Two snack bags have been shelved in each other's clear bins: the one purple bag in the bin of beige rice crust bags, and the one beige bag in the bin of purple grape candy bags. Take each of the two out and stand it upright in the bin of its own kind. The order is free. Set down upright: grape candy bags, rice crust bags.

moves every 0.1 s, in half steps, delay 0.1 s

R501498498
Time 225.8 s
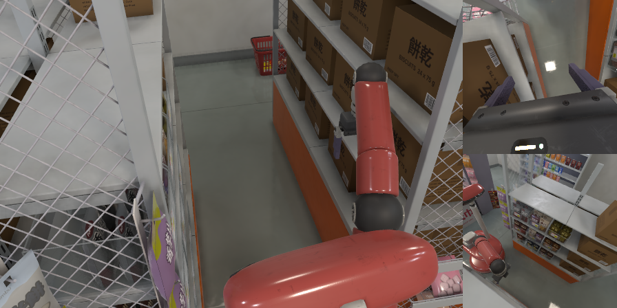C537 R582672475500600500401500487110e571651397

R501494498e499496502
R501480498e499482502
R501464498e499466502
R501450498e500460506
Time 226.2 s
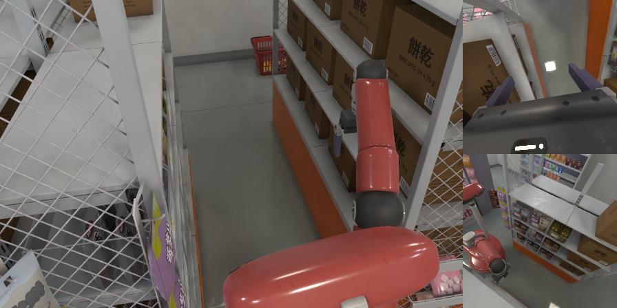C537 R582669475500600500401500487110e571649397

R501446498e502462509
R500450500e502464509
R500456500e501462504
R501466498e499456496
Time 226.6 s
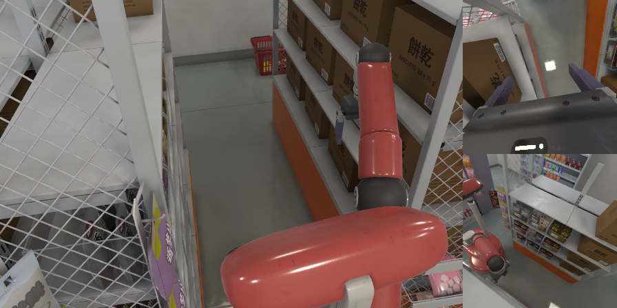C537 R582658475500600500401500487110e571641398

R503480497e498464491
hold
hold
hold
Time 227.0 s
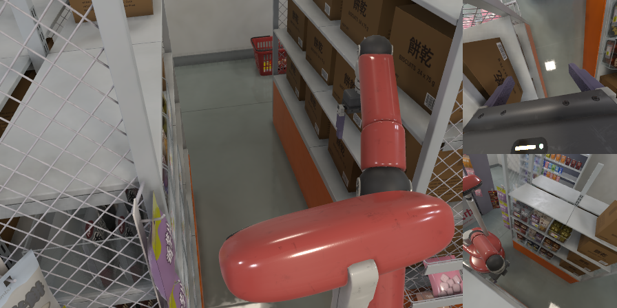C537 R583655475500600500401500487110e571633397

hold
R475494493501500504500
R450490486499500510500
R423482478498500514500
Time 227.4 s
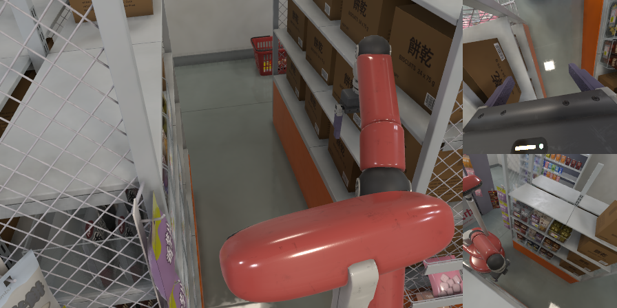C537 R579654474498600500401498487110e570633396

R408480474498500516500
R396478473497500518500
R396478473497500520500
R396478473498500520500
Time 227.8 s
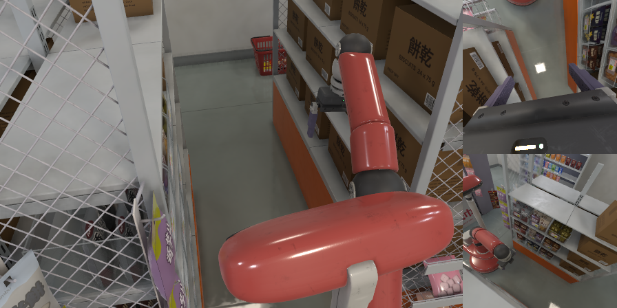C537 R559650469486599498402486487110e566631392

R396478471499500518500
R398476471497500518500
R397476473497498520500
R397478473498500520500
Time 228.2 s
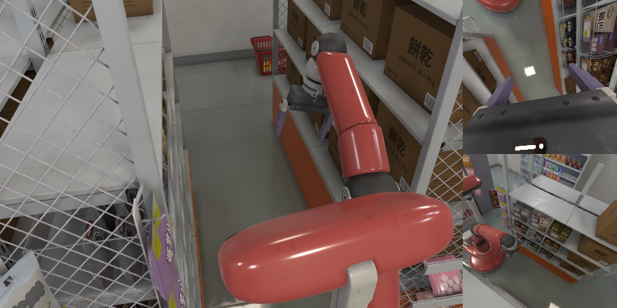C537 R536646463473596496405473487110e562629389

R398478471498500520500
R398476471498500520500
R399476474498500520500
R397476473497500520500
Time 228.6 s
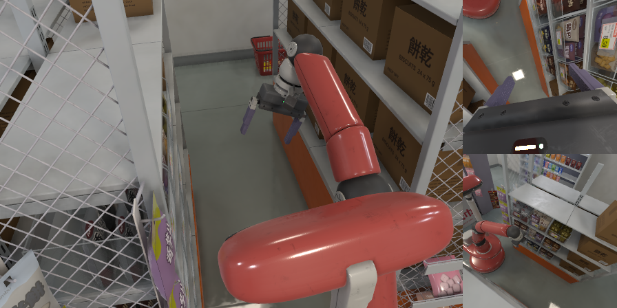C537 R511641457458591495410458488110e557628386

R399476474497500520500
R399476474498500520500
R402474470498500522500
R413470469496498528500
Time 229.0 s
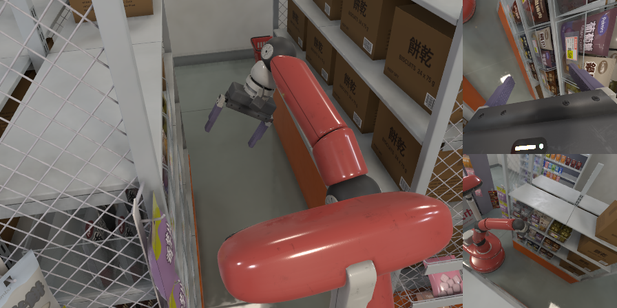C537 R489636451445583493417445489110e552628386

R429466472497500534500
R446464472495500538500
R458466474496500536500
R470474481496500530500
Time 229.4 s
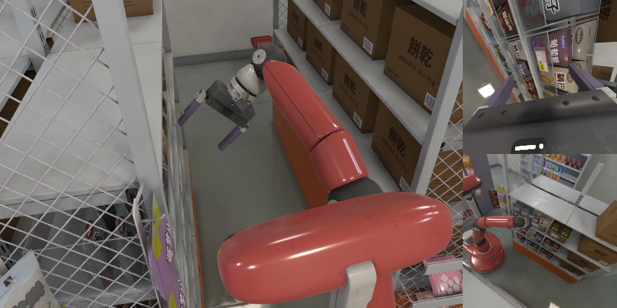C537 R477630446428569490432428491110e553627382

R479480486498500522500
R490488493
hold
hold
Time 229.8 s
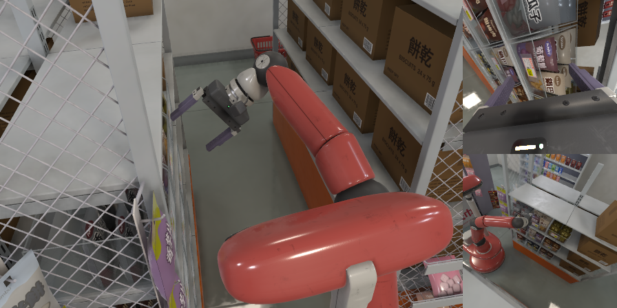C537 R472627444420559489441419492110e555625378

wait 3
R503496497
R504496495
hold
hold
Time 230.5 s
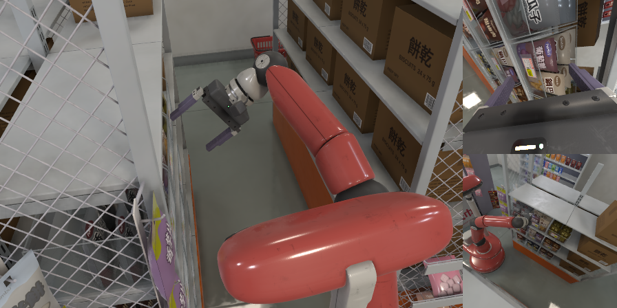C537 R473626444420559489441419492110e555625378

hold
R483520495499500496500
R463540492501502490500
R447544489501502488500
R443536490503500490500
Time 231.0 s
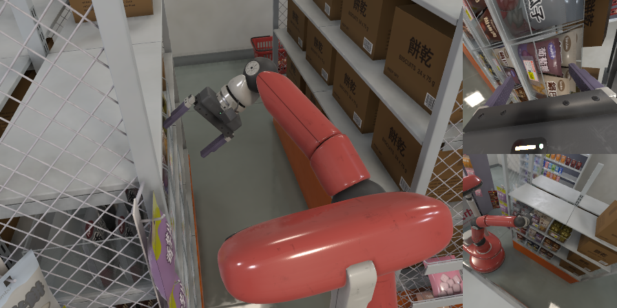C537 R467632443423563490437422492110e554625378

R446536491502500492500
R457536492502500492500
R469534493501500490500
R480528497501500490500
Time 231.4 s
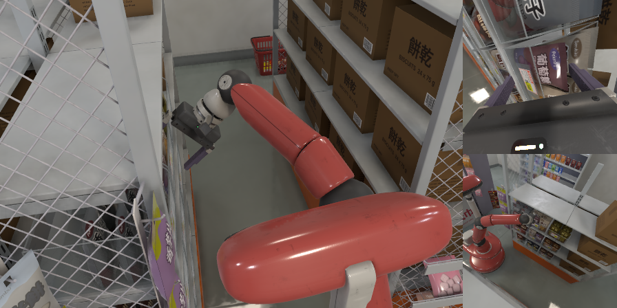C537 R455641441428569490432428491110e548627380

R499520498
R516512500
R536502504
R546494505
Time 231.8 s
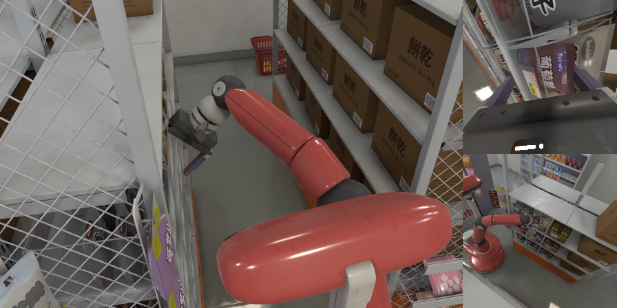C537 R456644441430571490430429491110e548627380

R545488504
R532486503500500500478
R513484499
R499480498500500500460
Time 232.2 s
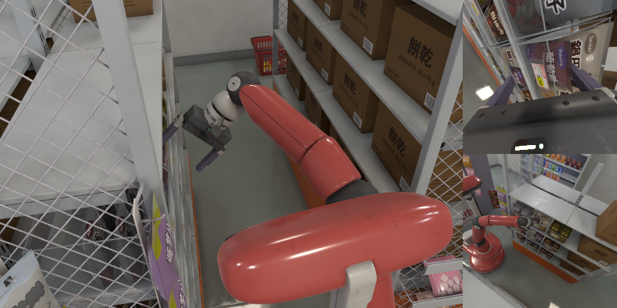C537 R464642442430571491430429491093e551626378

R488480497500500500473
R485480496500500500465
R485480496
R487480496502500501462
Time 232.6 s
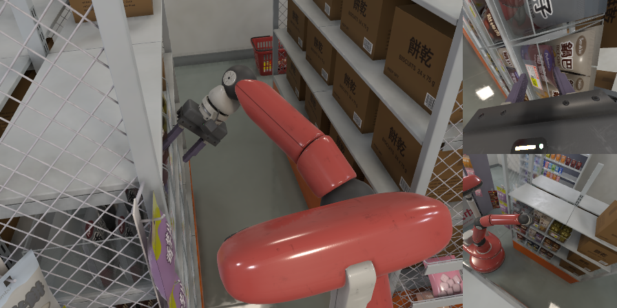C537 R461638442430571490430429491045e550626380

R487480496
R485482496500500500486
R480490497
R476496495499500502497
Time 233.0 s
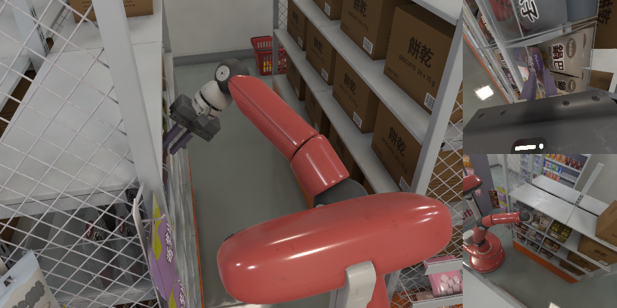C537 R457635442430571491430430491016e547628382

R477506493
R483512495
R490510497
hold
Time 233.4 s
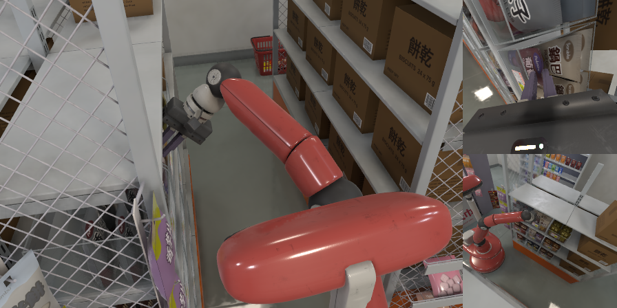C537 R453637441430570491430429491013e545629383

hold
hold
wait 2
R501498496500500500496
hold
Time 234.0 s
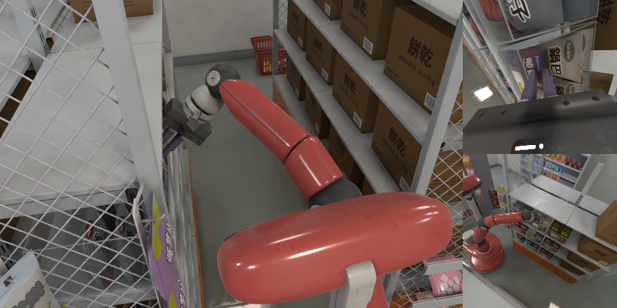C537 R452637441430570491430429491013e545629384

R502498499500500500497
hold
R502498499500500500497
hold
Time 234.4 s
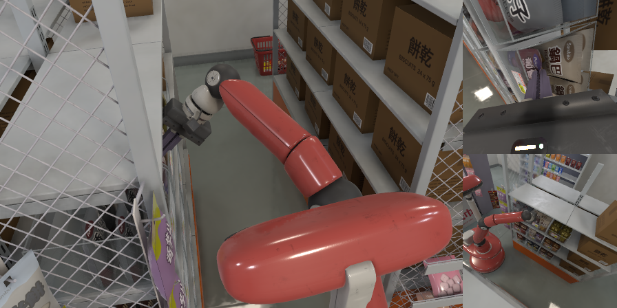C537 R452637441430570490430429491004e545629384

R502494499501500502500
R506484500500500508500
R509468498499500518500
R511450499496502528505
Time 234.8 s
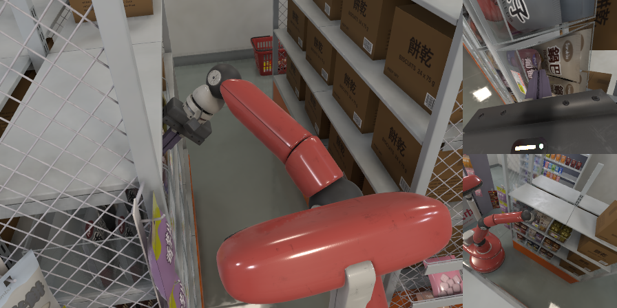C537 R453636441428569490432427491002e545629383

R511438499497500534500
R513434499496500536500
R515438500494500536500
R519440499494500536500
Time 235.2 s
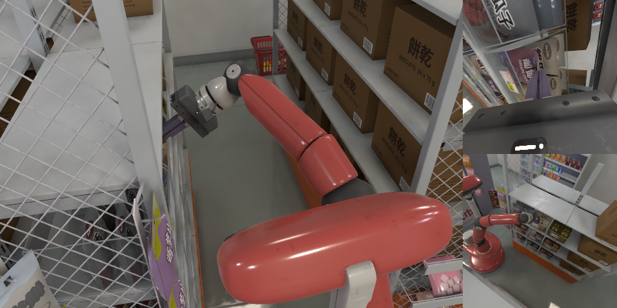C537 R454624441414551489450414493002e551626380

R529444502495500538500
R543448504495500538500
R555452505496500536500
R564458508497500534500
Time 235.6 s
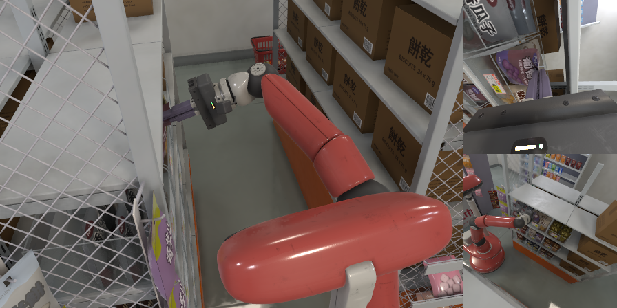C537 R460613442404526488475403497002e556624376

R573460508497500532500
R583460509496500530500
R584452503496498528500
R574436494496498528500
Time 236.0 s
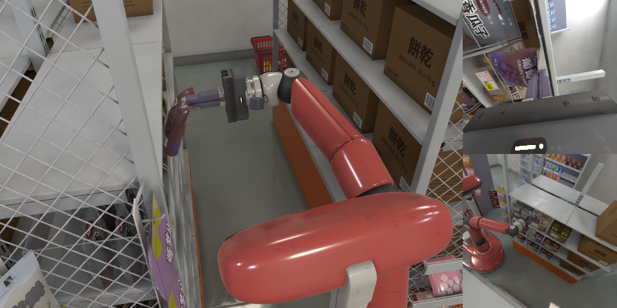C537 R475604444401502488498400500002e561622370

R559420481497500526500
R543410473497500526500
R531404469497500526500
R511402470497500526500
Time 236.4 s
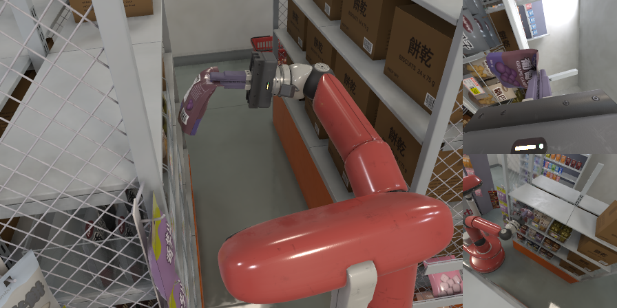C537 R488589441402483488517401502002e563621366

R495400474497500524500
R487400473497500524500
R476410475498500522500
R449440475498500516500
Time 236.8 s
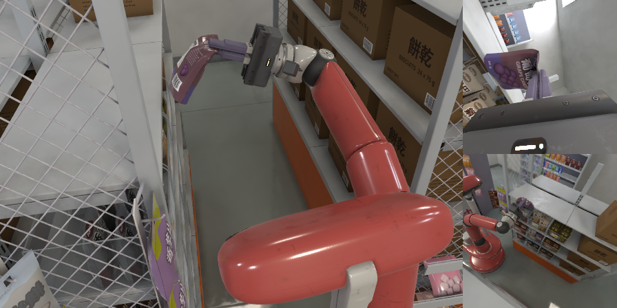C537 R488568435407466488534406504002e562621364

R422472480497500510500
R409490483
R407498482
R407502482
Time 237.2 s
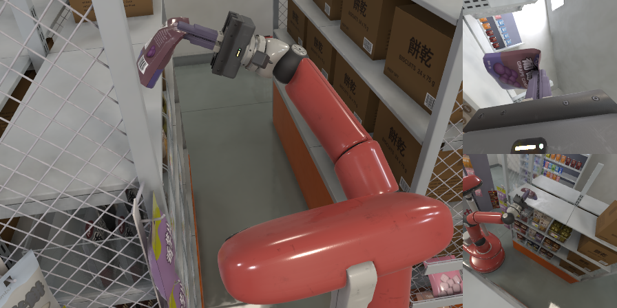C537 R470560431410459488541409505002e558622368

R405506484501500496500
R406510486502500492500
R413512486503500490500
R430510489500500492500
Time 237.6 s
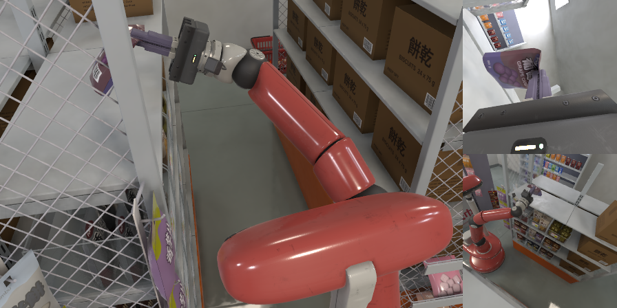C537 R449562428408462488537407505002e552625376

R455506491500502494500
R481502495
hold
hold
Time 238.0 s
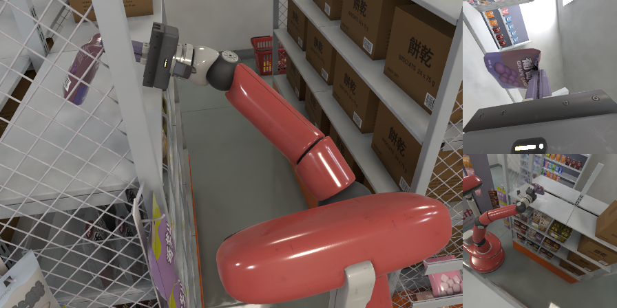C537 R441563427407466489534406504002e548626379

hold
hold
hold
hold
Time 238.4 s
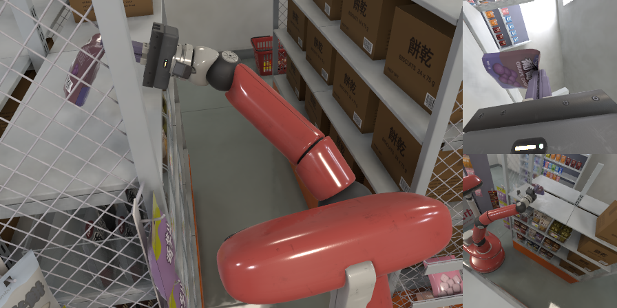C537 R441563427407466489534406504002e548626379

hold
hold
hold
R511510499500498500500
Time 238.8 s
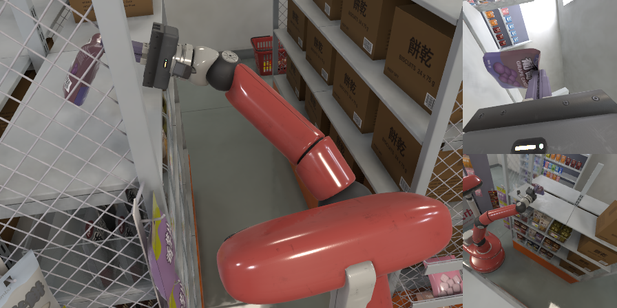C537 R441563427407466489534406504002e548626379

R525524501501498498500
R545528504501500496500
R559526506502500494500
R563532505502500492500
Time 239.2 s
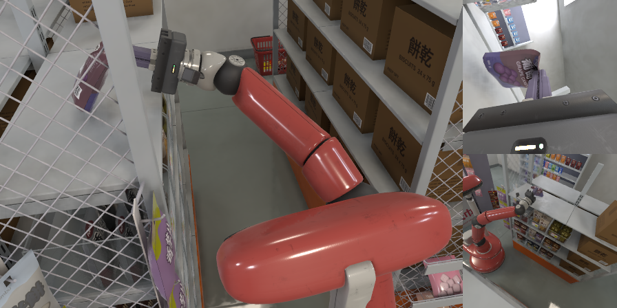C537 R445567427406467488532406504002e552624375

R560538507501500488500
R555544505503500482500
R550552506505500476500
R543560504504498472500
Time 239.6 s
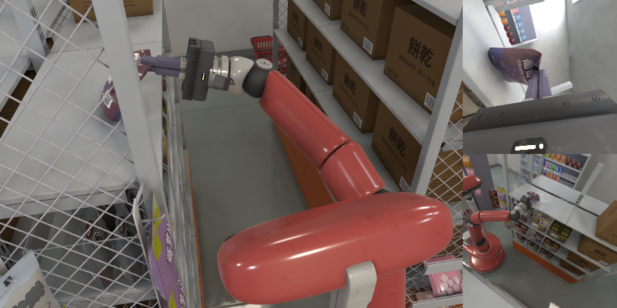C537 R458576429404476488524403503002e558622367

R537562502504498470500
R527552501503500474500
R518538501503500482500
R509520498501500490500
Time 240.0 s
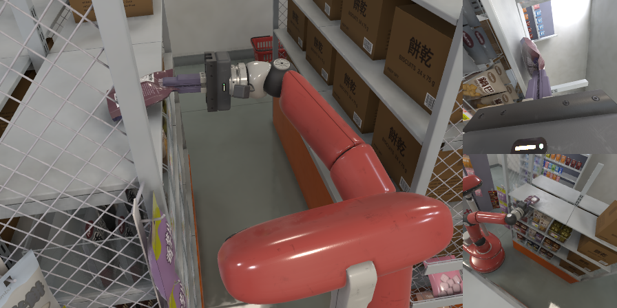C537 R466589430401497487503400500002e560621364

hold
hold
R502498499
R502498499500500500528
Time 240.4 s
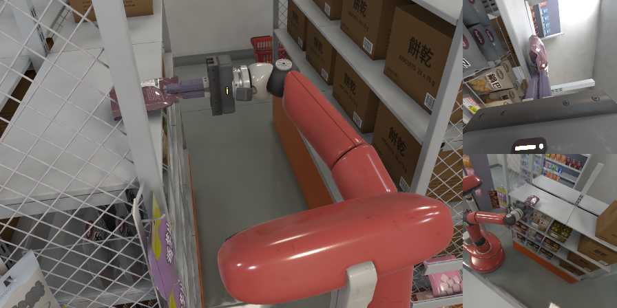C537 R466591430401500487500400500002e560621364

R502502499
R502504499502500501540
R506506500502500501535
R513506499500500500532
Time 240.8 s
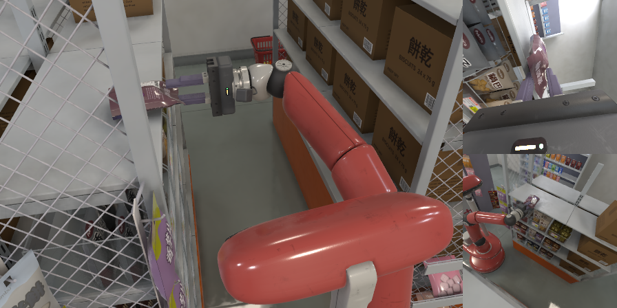C537 R466592430401500487500400500041e560621363

R529504500
R547502503
R570506509
R590514513501500498540
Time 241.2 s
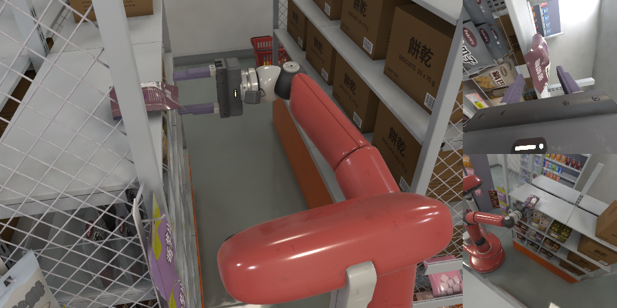C537 R472593431401500487500400500066e561621362

R579540514502500492540
R548576515502500484530
R519600520502498478500
R509606519503498476500
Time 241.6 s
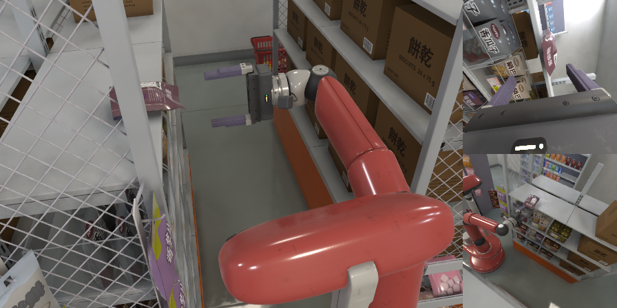C537 R487602434401506488494400499107e562621359

R507608519503500476500
R508608517505500476500
R508608517505500476500
R507608519503500476500
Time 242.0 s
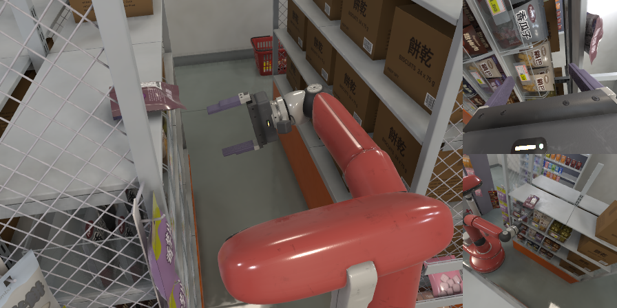C537 R488626439403523487477403497110e563621361

R507606519503500476500
R507606519503500476500
R507606519505500476500
R505608518505500476500
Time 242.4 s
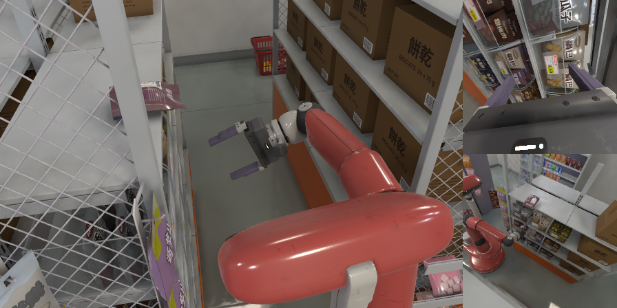C537 R489652443410542488459409494110e562622366

R490602512503500480500
R468592503502500484500
R445582495501500490500
R432574491500500494500
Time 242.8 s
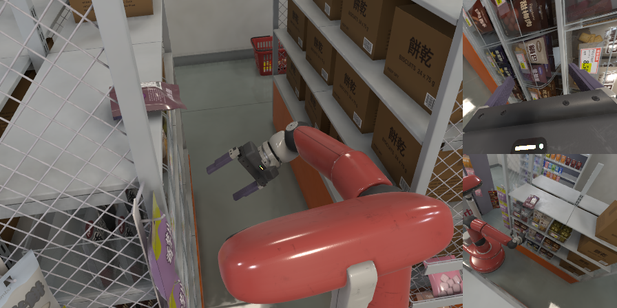C537 R486671446416552489448415492110e561623371

R438560491501500496500
R455542491501500496500
R475524493
R490508497
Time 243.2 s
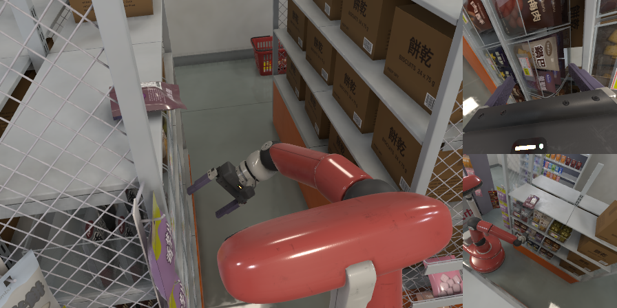C537 R473685444418556488445417492110e558624376

hold
hold
hold
hold
R481508495500502500500
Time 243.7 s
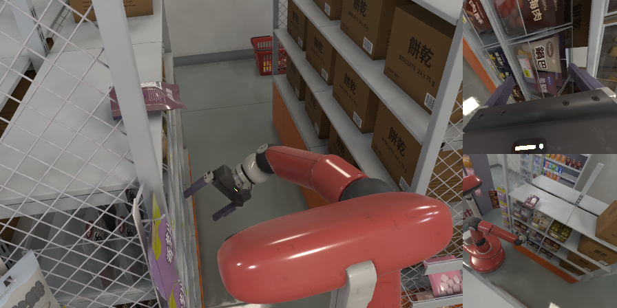C537 R472686444418556488444417492110e558625377

R457520492
R441530490501502496500
R440532491502502494500
R446534491502500492500
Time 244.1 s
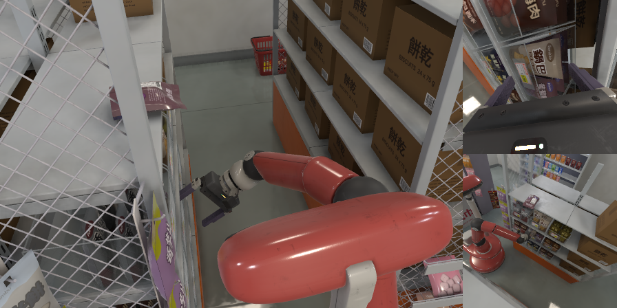C537 R462691443419558489443418493110e555626380

R457536492503500490500
R468530495503500490500
R480524497500502492500
R500522500
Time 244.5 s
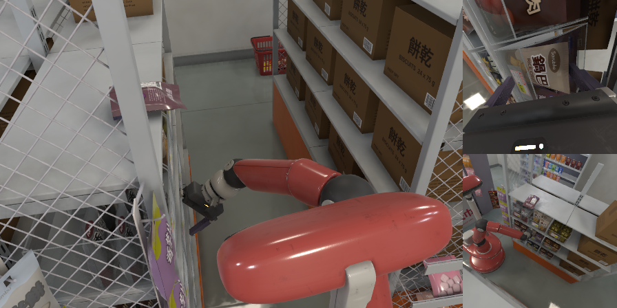C537 R453698441423563490437423491110e550628384

R516520500501500498500
R532514503
R539504503
R537498502
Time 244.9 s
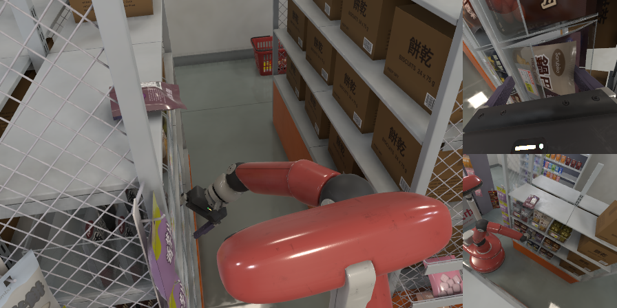C537 R458702442424564490436423492110e551628385

R527494501500500500478
R510488501
R498482499500500500460
R488478497
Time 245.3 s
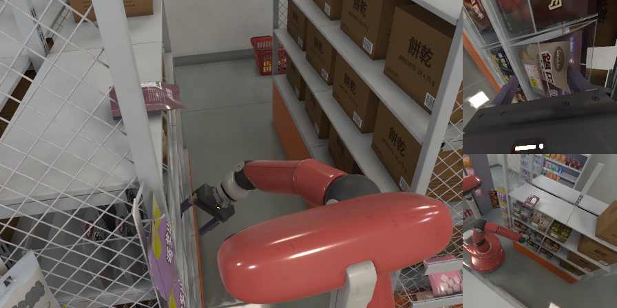C537 R461701443424564490436423492084e553627383

R487476496500500500467
R485478496
R485480496500500500462
R487480496
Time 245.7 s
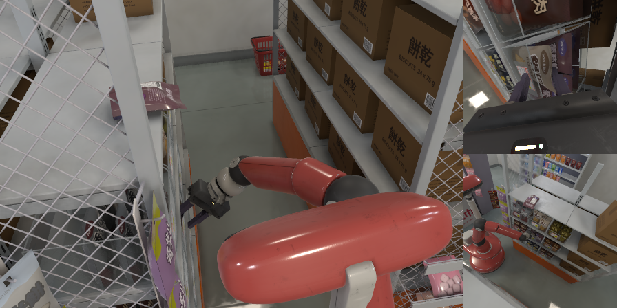C537 R458697442424565490436424492037e552627382

R488480497502500501482
R488488499
R488496497
R492500498
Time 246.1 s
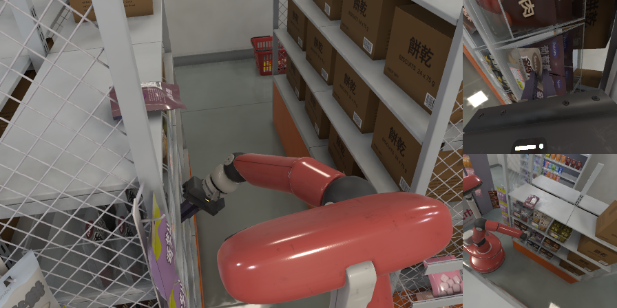C537 R455694442424565491436424491012e551627382

R499500498
hold
R502498499
hold
hold
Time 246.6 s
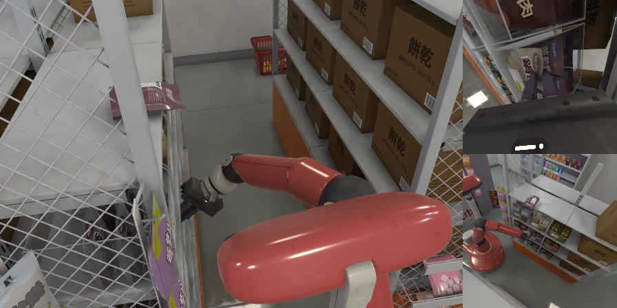C537 R454694441424565491436424491012e551627382

R502498499499500502497
R502498499499500502497
R502498499500500500497
hold
R500498500500500500497
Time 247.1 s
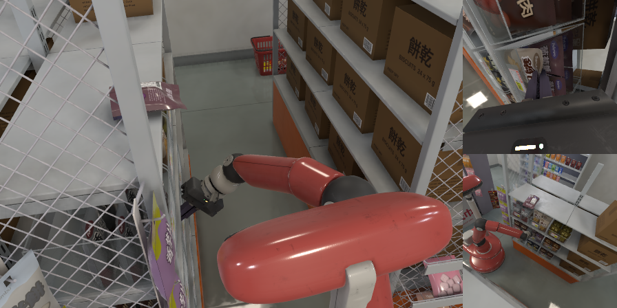C537 R454694441424564491436423492002e551627382

hold
R501496498499500502500
R499484498498500508505
R499470498498500516500
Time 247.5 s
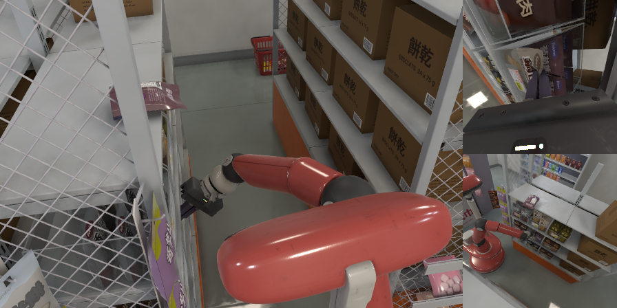C537 R454694442424564491437423492002e551627383

R501456498497500526500
R506446500495500532500
R510442501495500532500
R516446500497500532500
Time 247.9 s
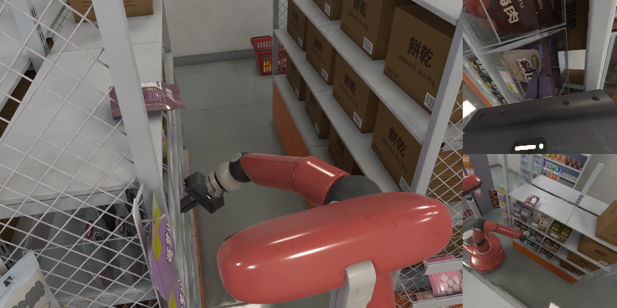C537 R454686441414551489450414494002e553627382

R525448501497500534500
R532452503497500534500
R542456506495498532500
R551458504495498532500
